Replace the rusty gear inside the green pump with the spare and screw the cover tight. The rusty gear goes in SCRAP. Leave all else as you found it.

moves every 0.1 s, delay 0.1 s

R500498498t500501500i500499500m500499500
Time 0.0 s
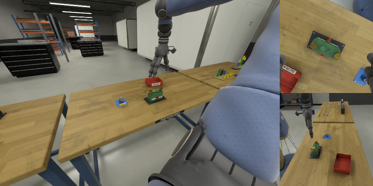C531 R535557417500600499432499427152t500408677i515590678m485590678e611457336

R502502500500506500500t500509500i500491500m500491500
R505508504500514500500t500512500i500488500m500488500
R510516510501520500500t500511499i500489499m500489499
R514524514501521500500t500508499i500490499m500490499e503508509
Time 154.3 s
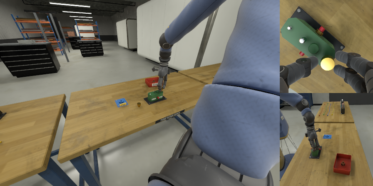C531 R543594425500600500545500589031t500473677i515526678m485526678e582442339

R501498499501502501500t500505500i500496500
Rt500505500m500495500
Rt500505500i500496500m500494500e503504506
Rt500499500i500496501m500495500
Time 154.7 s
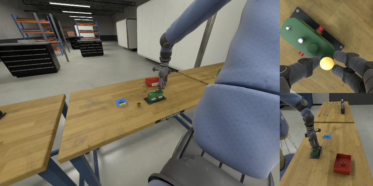C531 R543594425499600500546500589023t500477677i515523678m485521678e586444339

R499499499500501500500t500499500i500496501m500494500e503505507
R500499499500507500500i500495500m500500499e514511509
R500499498500514500500i500494500e528521512
R500499498500524500500i500494500m500500499e532525513
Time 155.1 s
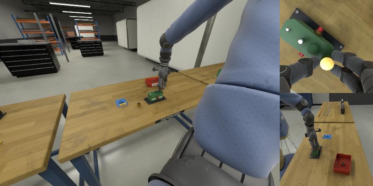C531 R543594426500600500552500585020t500476677i515518678m485519679e593448341

R499499498500533500500t500511496i500492497m500489497
R499499498500538500500t500522491i500485493m500481494
R499499498500540500500t500530486i500478489m500475490
R499498498500541500500
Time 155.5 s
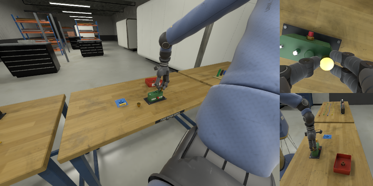C531 R542594426500600500586500550015t500479676i515515678m485518678e601455343

R499498498500541501500i500478489m500475489
R499498498500536501500e522524512
R499498498500531500500e525529514
R499498498500529500500
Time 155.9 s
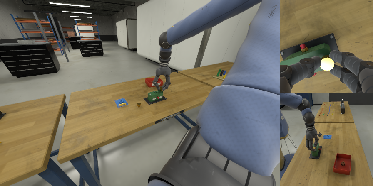C531 R542594426500600500600500496014t500480676i515515678m485517678e609463347

R499498498500528500500
R499498498500527500500
R499498499500527501500
R499498499501528501500
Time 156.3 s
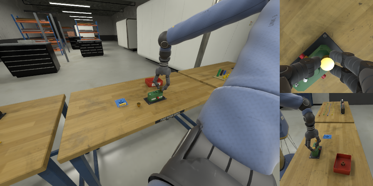C531 R542594426500600500590500456014t500480676i515515677m485517678e613467349

R499498499501528500500
R499498499500528500500
R499498499500527501500
R499498499501527501500
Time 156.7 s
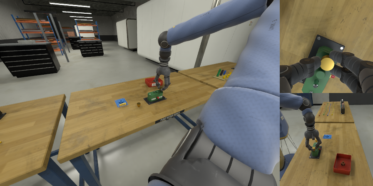C531 R543594426500600500565500424014t500480676i515515677m485517678e615471350

R499498499501528500500
R499498499500528500500e501505504
R499498499500527500500e498500502
R499498499501527500500
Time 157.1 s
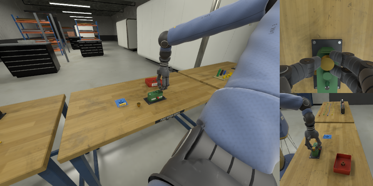C531 R543594426500600499529499404014t500480676i515515677m485517678e616473351

R499498499501528500500
R499498499501528501500
R499498500501528501500i500479491m500474489
R499498500501528500500e503507504
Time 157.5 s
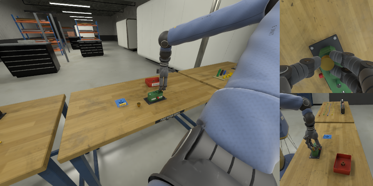C531 R543594426500600500488500401014t500480676i515515677m485517678e619477352

R499498500500527500500
R499498500500527500500
R500498500501528500500
R500498500501528500500e498496499
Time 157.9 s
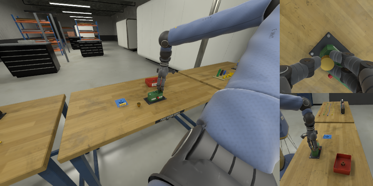C531 R543594426500600499449499414014t500480676i515515678m485517678e621479353

R500498500501528500500e493488496
R499498500501527500500
R500498500501527500500
R500498500501528500500
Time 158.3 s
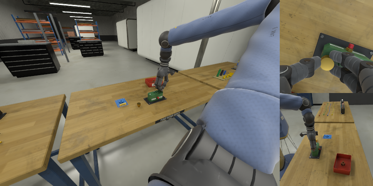C531 R543594426500600500419500441014t500480676i515515678m485517678e620478352

R500498500501528500500
R500498500500528500500e501503502
R500498500500528500500e492489498
R500498500501527499500e492489497
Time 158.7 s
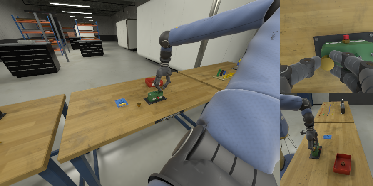C531 R543594426499600499402499479014t500480676i515515678m485517678e620477352

R500498500501527499500
R501498500500528500500
R501498499500528501500
R501498499501528500500e502503502
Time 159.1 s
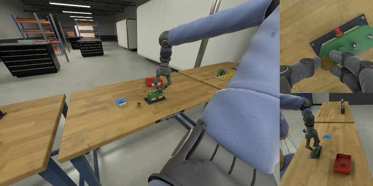C531 R543594426500600499402500519014t500480676i515515678m485517678e622479353

R501498499501528499500e496495500
R500498499500528499500
R501498499500527500500
R501498499500527500500e497495499
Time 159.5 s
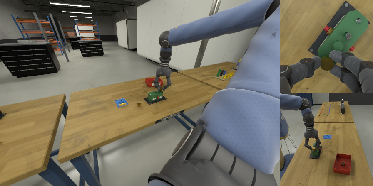C531 R543594426500600500418500557014t500480676i515515678m485517678e622480353

R501498499500528500500e491486496
R501498499500528500500m500474488
R501498499500528500500
R501498498500528500500
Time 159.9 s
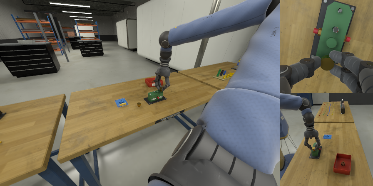C531 R543594425499600500448500585014t500480676i515515678m485517678e621478352

R501498498500528500500
R501498498500527500500e502506504
R501498498500527499500
R501498498500518499500
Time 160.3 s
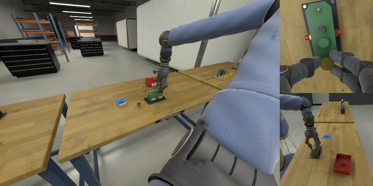C531 R543594425499600500486500599014t500480676i515515678m485517678e622480353

R501498498500507500500
hold
hold
R501498498500512500500e497498501
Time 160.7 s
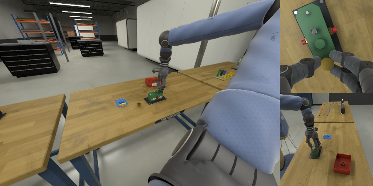C531 R543594425499600500497500600014t500480676i515515678m485517678e622481353

R501498498500521500500e492488497
R501497498500516500500
Ri500480491m500473487
hold
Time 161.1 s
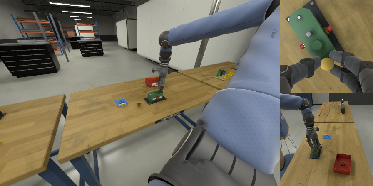C531 R543594425500600500518500598014t500480676i515515678m485517678e621478352

hold
R500498498
hold
hold
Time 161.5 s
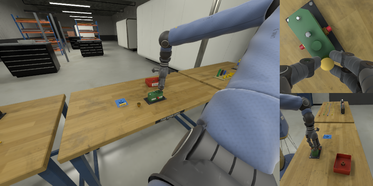C531 R542594425500600500518500598014t500480676i515515678m485517678e621478352

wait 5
R501498498500499500500t500520492i500486495m500480492
R501497498500497500500t500506498i500496499m500494498
R501497498500491500500t500499500i500501500m500501500
R501497498500484499500t500498500i500502500m500502500
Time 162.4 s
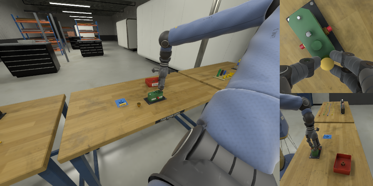C531 R543594425499600500513500599017t500478676i515516678m485518678e620477352

R501498498500471499500t500497500i500503500m500503500
R501498498500458500500t500496499i500504499m500505499
R501498499500452500500t500493500i500508499m500508500e491487496
R501498499500451499500t500496500i500509499m500507500
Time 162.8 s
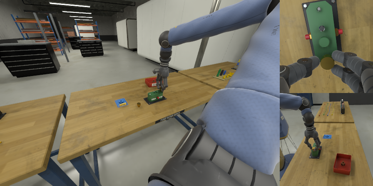C531 R543594425500600500458500591027t500473676i515522678m485523678e617473350

R501498499500451499500t500499500i500505500m500503500
R501498499500451500500t500501500e490489496
R501498500500451500500
R501498500500451500500i500499500
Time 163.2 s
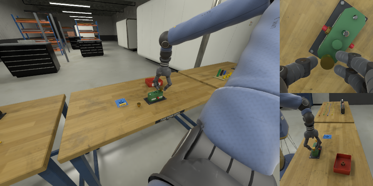C531 R543594426500600500408500540032t500472676i515527678m485527678e612466347

R500498499500453500500e488488498
R500498499500468500500
R500498499500487500500
hold
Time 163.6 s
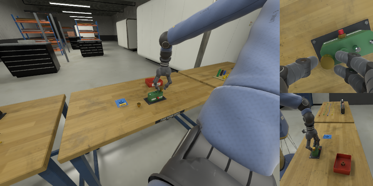C531 R544594426500600500400500494032t500472676i515526678m485527678e609462346

hold
R500498498501501500500t500501500i500498500m500498500
R499498498501502500500t500504500i500496500m500495500
hold
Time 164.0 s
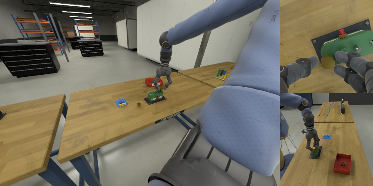C531 R543594426500600500400500495029t500474676i515525678m485525678e609462346

Rt500504500i500496500m500495500
Rt500504500i500496500m500495500
R500499498500501500500t500504500i500496500m500495500
R500498498500507500500t500499500i500496500m500495500
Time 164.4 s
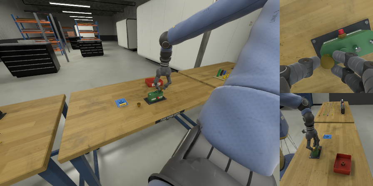C531 R543594426500600500400500496020t500478676i515521678m485519678e609462346

R500498498500514500500t500500501i500501500m500499500
R500499498500521500500t500511496i500493497m500492497
R500499498500525500500t500523491i500484494m500483493
R500499498500526500500t500529485i500478491m500477489
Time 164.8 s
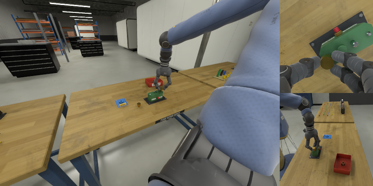C531 R543594426500600500403500524016t500480676i515518677m485518678e612465347

R500498498500525500500e505508504
R500498498500525500500t500528487m500476490
R500498498500525500500t500527487
R500498498500525500500
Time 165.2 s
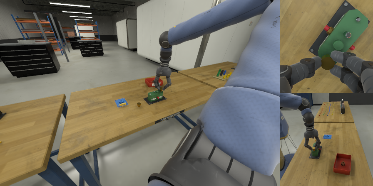C531 R543594425500600500418500558014t500481676i515517677m485518678e614468348

R500498498500524500500
R500498498500518500500
R500498498500512500500e501503503
R500498499500509500500
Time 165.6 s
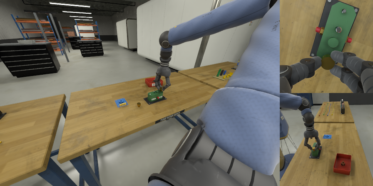C531 R543594425500600500436500577014t500481676i515517677m485518678e616471349

R500498499500509500500
R500498498500499500500
R500498498500495500500
hold
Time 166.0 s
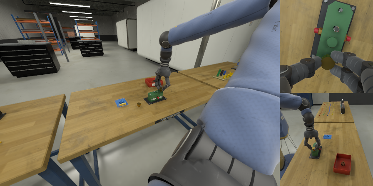C531 R543594425500600500437500578014t500481676i515517677m485518678e616471349

hold
hold
R500498498500504500500
R500498498500508499500
R500498498500510499500
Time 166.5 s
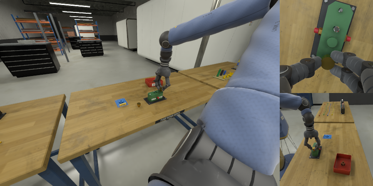C531 R543594425500600500441500581014t500481675i515517677m485518678e616471349

R500498498500510500500
R500498498500507500500
hold
hold
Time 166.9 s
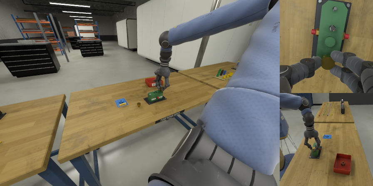C531 R543594425500600500449500586014t500481675i515517677m485518678e617472350

R500498498500507500500
R500498498500513500500
R500498498500515500500
R500498498500515500500
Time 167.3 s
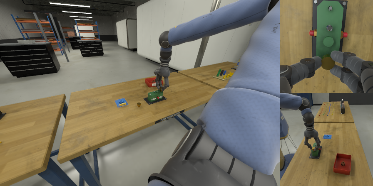C531 R543594425500600500460500592014t500481675i515517677m485518678e618473350

R500498498500515500500e501504504
R500498498500515500500
R500498498500510500500
hold
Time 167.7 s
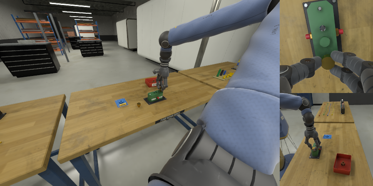C531 R543594425500600500477500597014t500481675i515517677m485518678e619474350

hold
Rt500521491i500484494m500481492
Rt500507497i500494498m500493498
Rt500499500i500501500m500501500
Rt500498500i500502500m500502500
Rt500497500i500503500m500503500
Rt500496500i500504500m500503500
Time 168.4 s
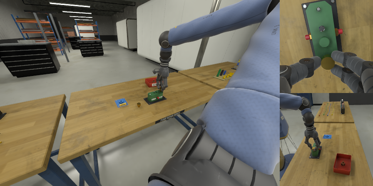C531 R543594425500600500478500597019t500478676i515519677m485521678e619474351

Rt500492500i500510500m500509499
R500498499i500511501m500510500
Rt500495501i500507501m500506500
Ri500502501
